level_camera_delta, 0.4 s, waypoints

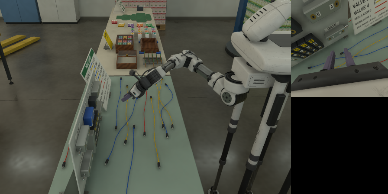R -106 714 1124, -69 70 20, 30 1 96, 29. Base. Camera 939, 1 53 85, 100 -1 0

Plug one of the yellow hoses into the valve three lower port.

R491543646499536497500
